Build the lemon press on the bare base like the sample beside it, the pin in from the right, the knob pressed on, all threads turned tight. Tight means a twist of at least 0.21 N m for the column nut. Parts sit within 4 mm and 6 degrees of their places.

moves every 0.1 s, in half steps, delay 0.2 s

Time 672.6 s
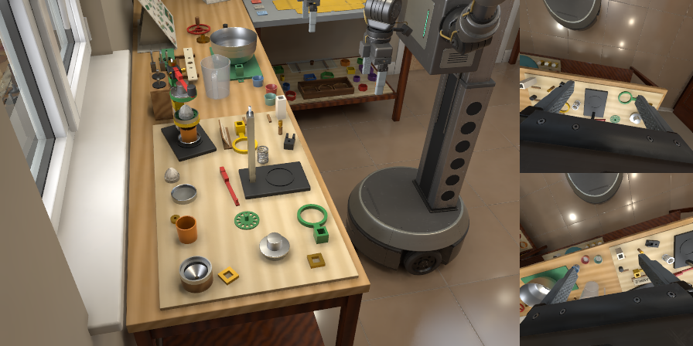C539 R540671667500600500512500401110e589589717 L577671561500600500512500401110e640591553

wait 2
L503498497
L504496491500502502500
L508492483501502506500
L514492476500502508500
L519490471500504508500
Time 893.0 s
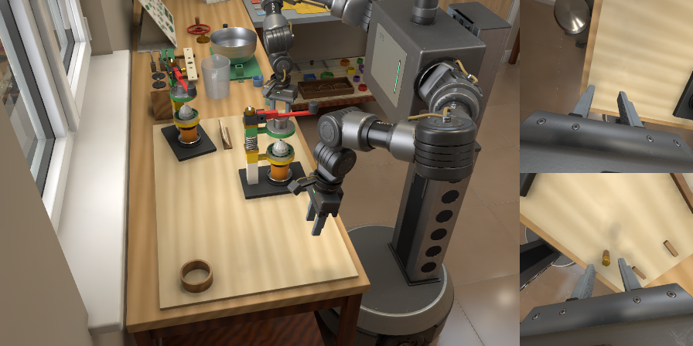C539 R514739623500600500408500539042e506638674 L531719465482598497482499598042e580629427

L525502487498502500500
L511500496
hold
L500500500
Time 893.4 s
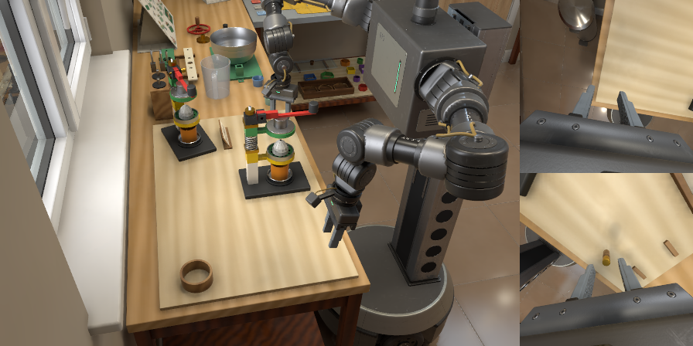C539 R514739623500600500408500539042e506638674 L539721459482598497484500599042e593635422

hold
hold
R502516500500498500492
R502532500
R502536500
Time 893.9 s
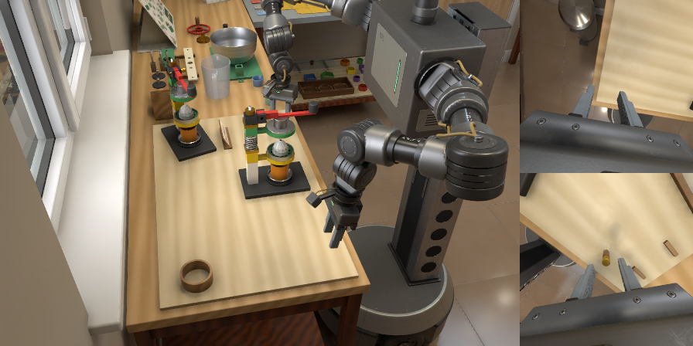C539 R514739623500600500408500539042e506638674 L539721459483598497484500599042e593635422

R500528500
hold
R502506502
hold
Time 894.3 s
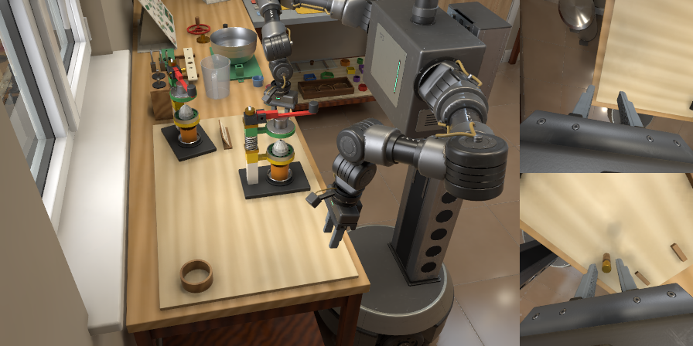C539 R515746623500600500407500538034e505643674 L539721459483598497484500599042e593635422

hold
hold
R500500500500500500475
hold
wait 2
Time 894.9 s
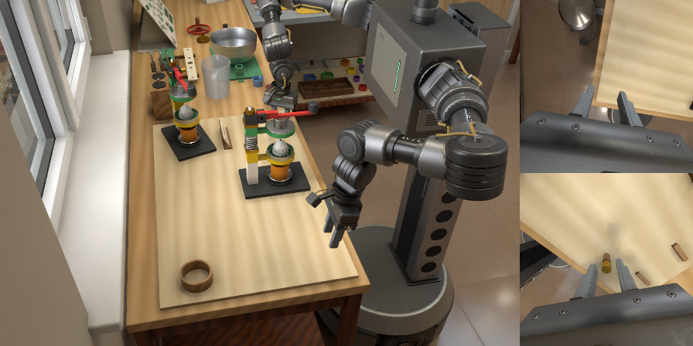C539 R515746623500600500407500538034e505644674 L539721459483598497484500599042e593635422

hold
hold
R500484500500500500494
R500454500
R493422486486494499500e525442536
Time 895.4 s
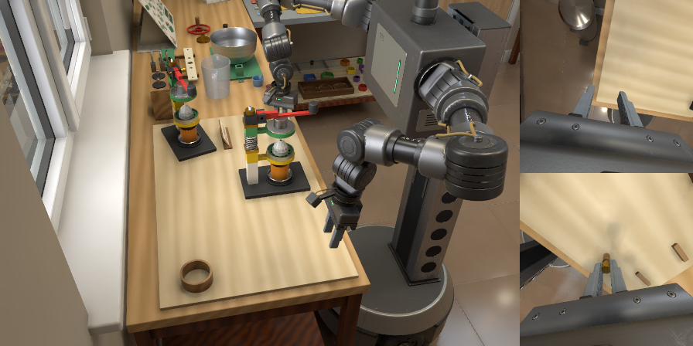C539 R515746623500600500407500538015e505644674 L539721459483598497484500599042e593635422

R484400462462486495500
R475394439440480493500
R467402427426474491500
R463412420419472496500
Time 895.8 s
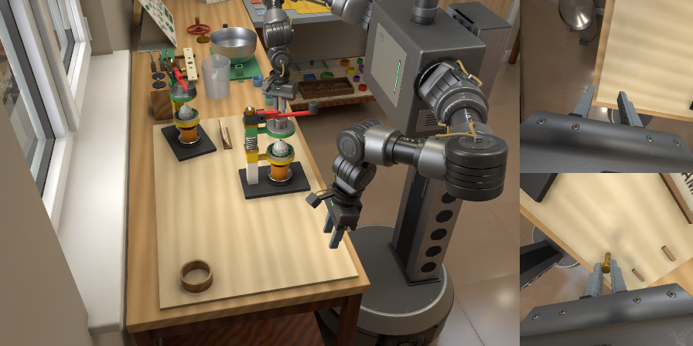C539 R513733620501599490406505534015e510635681 L539721459483598497484500599042e593635422

R461420417416474499500e548554577
R459424417415478503500e535562555
R459426417414480507500e520568531
R459428417414484509500
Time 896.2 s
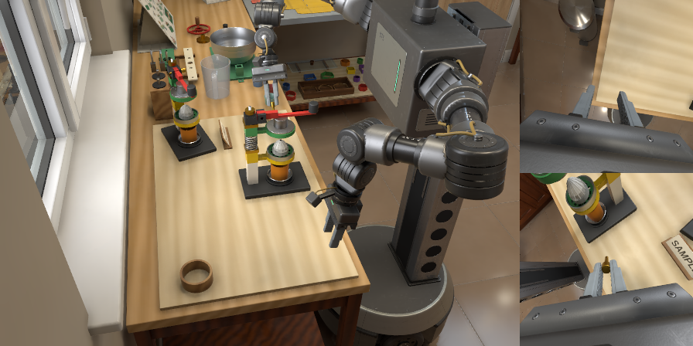C539 R507714605511581443402520509015e521640701 L539721459483598497484500599042e593635422

R460430413413488511500
R464440414422492511500
R472452418432496511500
R481466430449498509500
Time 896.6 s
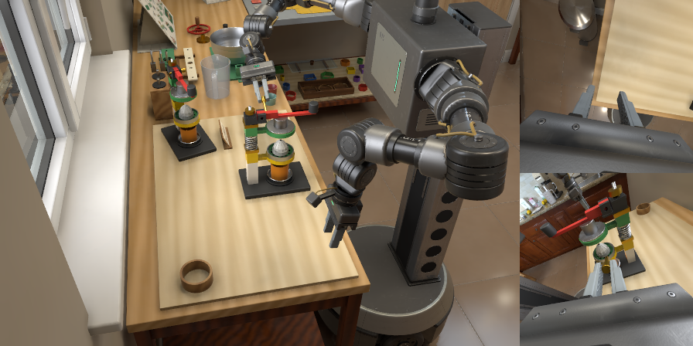C539 R499700588517538409402513487015e523654703 L539721459483598497484500599042e593635422

R490482444466500505500
R497492460481500502500
R502498474
R504500484
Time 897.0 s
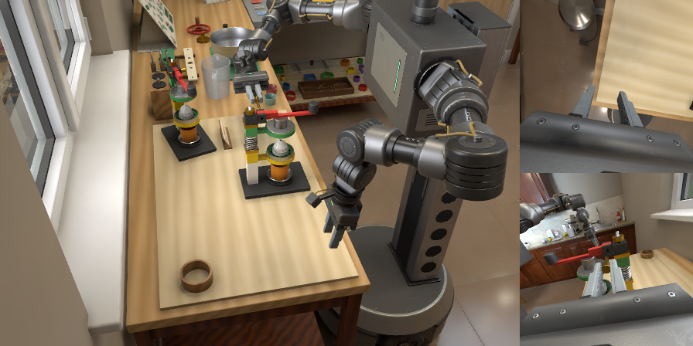C539 R495692574519504402402500481015e518669695 L539721459483598497484500599042e593635422

hold
hold
R500500500
hold
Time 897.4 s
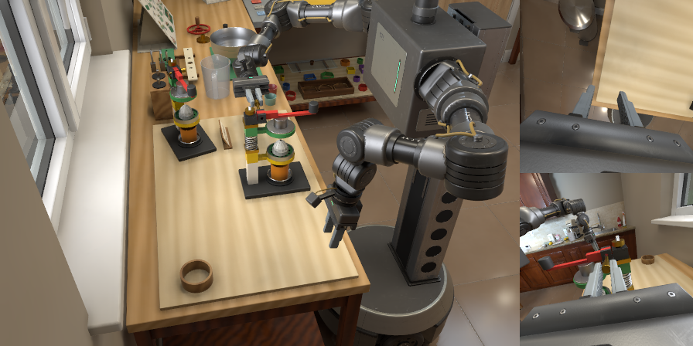C539 R495692570518501402402500482015e516671692 L539721459483598497484500599042e593635422

hold
R500500498494500499500
R501500496490500498500
hold
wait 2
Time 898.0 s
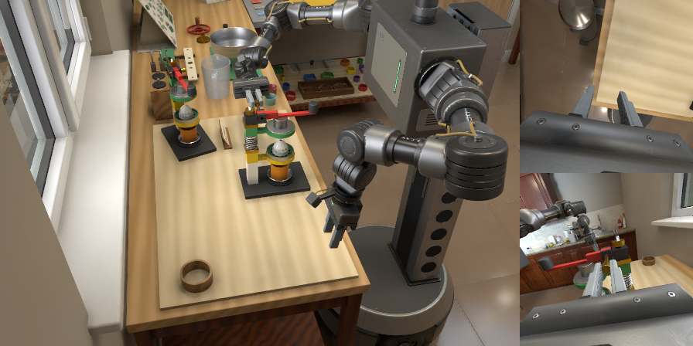C539 R495692570518497402402500482015e516673692 L539721459483598497484500599042e593635422

hold
R502500498498500500500
R501500496
R502500490
R503500488
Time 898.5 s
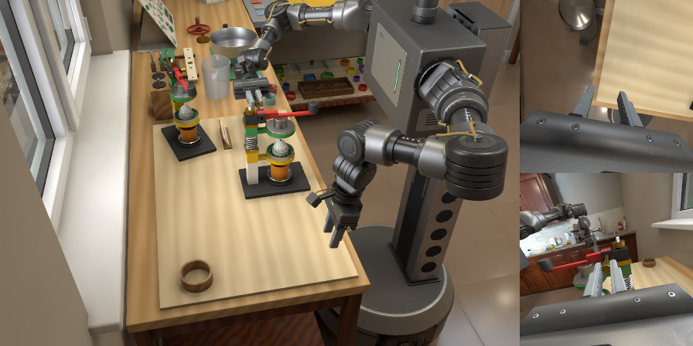C539 R495692569518496402402500482015e516674691 L539721459483598497484500599042e593635422

R502500490
hold
hold
hold
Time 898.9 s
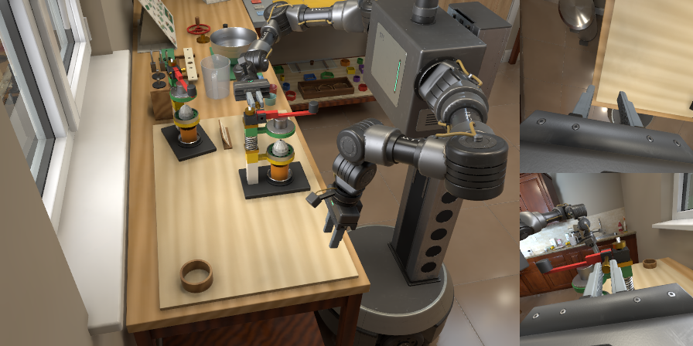C539 R495692567518495402402500482015e516675690 L539721459483598497484500599042e593635422

R502500492
R504500484
hold
R501500494
hold
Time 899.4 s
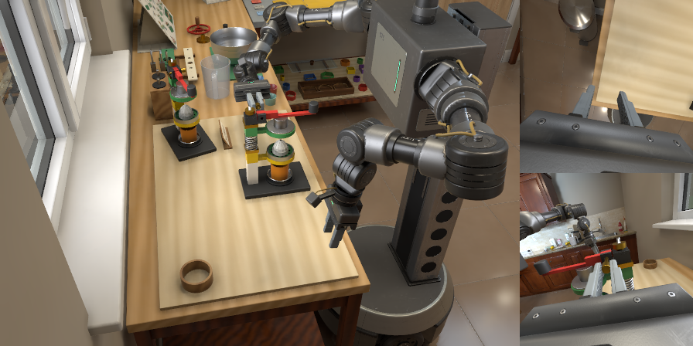C539 R496692565518495402402500482015e515675689 L539721459483598497484500599042e593635422

hold
R504500484e491496486
R505500468
R506500464
R505500470
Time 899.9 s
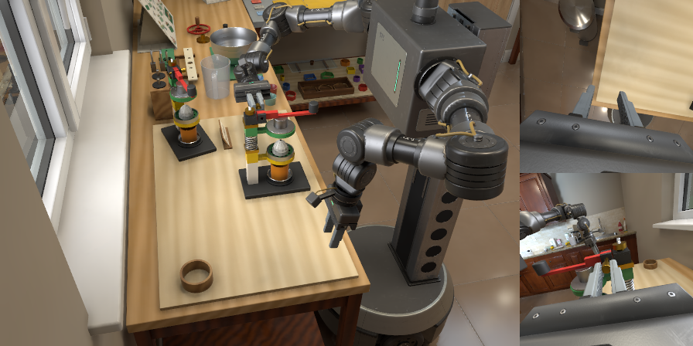C539 R496692564518495402402500482015e514675688 L539721459483598497484500599042e593635422

R504500484
hold
hold
hold
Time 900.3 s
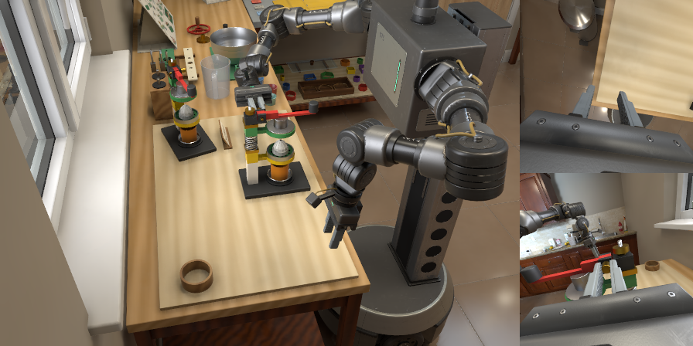C539 R497692559518495402402500482015e512676684 L539721459483598497484500599042e593635422

R500500500500500500516
hold
hold
hold
hold
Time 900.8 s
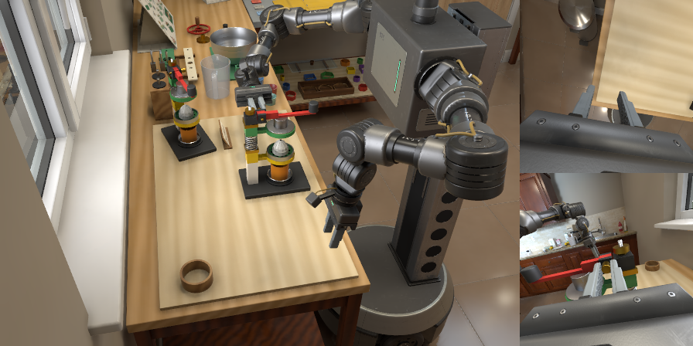C539 R497692559518495402402500482023e512676683 L539721459483598497484500599042e593635422

hold
R499498506
R496500526
R490502551502502498500
R478508579520512494500
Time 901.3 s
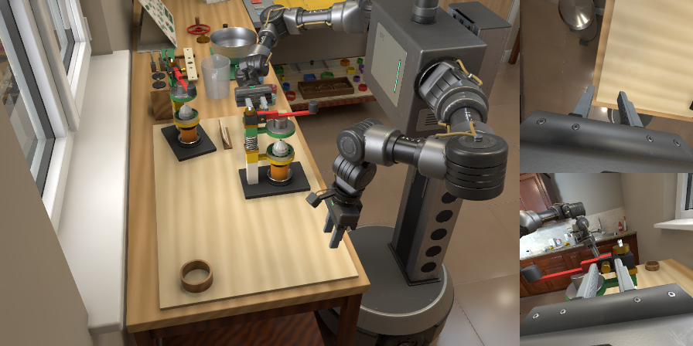C539 R497692559518495402402500482031e512676684 L539721459483598497484500599042e593635422

R464514596541524489500
R457516599557534484500
R456518593562540481500e534402559
R456518586562544481500
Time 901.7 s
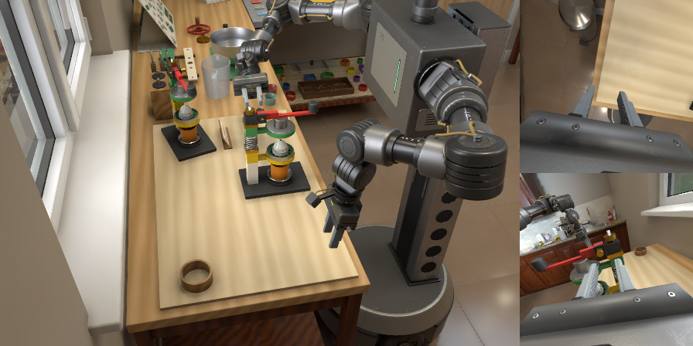C539 R491694575508513401401508493031e518669695 L539721459483598497484500599042e593635422

R454518584561548483500
R454516584559550485500
R451512589556552486500
R451512589552552489500
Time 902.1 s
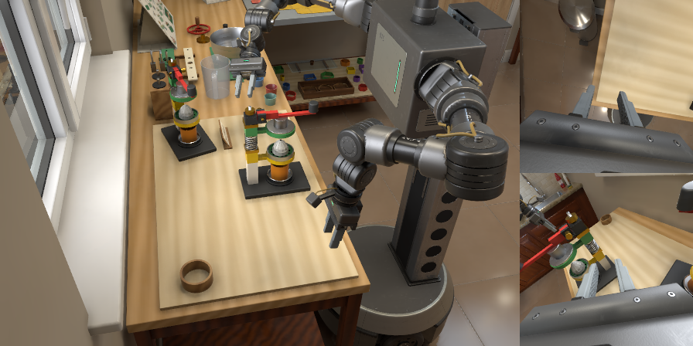C539 R482698593482552417406516530031e524651705 L539721459483598497484500599042e593635422

R451510587547550492500e486434470
R458508575538540496500e488444473
R468504558527528498500
R485504531515514499500
